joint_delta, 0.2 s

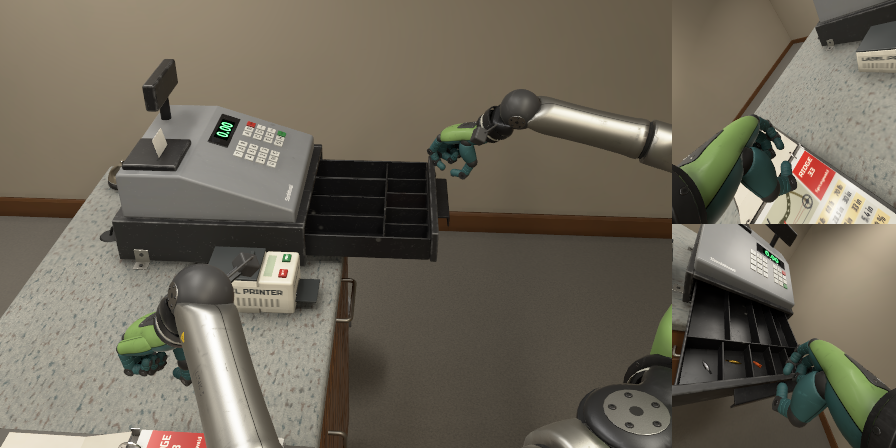R joints 88 38 -79 75 65 -57 29, 739 -205 147, 15 3 -99, 97 21 16, 5, tips 18 32 107, 18 61 108, 7 43 74, -10 41 63, -22 40 57. L joints 85 80 -71 97 69 -74 37, 545 512 167, 0 0 -100, -94 -34 0, 9, tips 17 -30 106, 18 -64 107, 6 -43 74, -10 -40 66, -22 -39 59. Camera -163 743 874, 67 -49 -55, -60 -80 -2

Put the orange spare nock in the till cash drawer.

R512564495590510480526500t500500500i499500499m500500500r500500502l501500502 L500499500500499499500499t500500500i500500500m500500499r500500500l500500499
